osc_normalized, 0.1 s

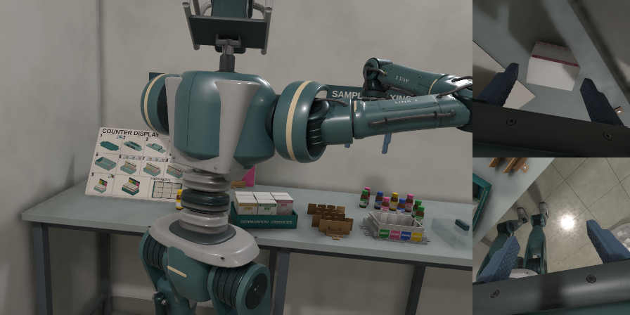R 320 -290 343, -1 0 -100, 0 -100 0, 90. L 511 561 109, 0 0 -100, 93 -37 0, 84. Base. Camera -642 -494 482, 81 54 -21, 57 -82 7

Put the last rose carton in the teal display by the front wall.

[0.000, 0.000, 0.000, 0.000, 0.000, 0.000, -0.64, 0.000, -0.002, -0.008, 0.000, 0.000, 0.000, -0.17, 0.000, 0.000, 0.000]
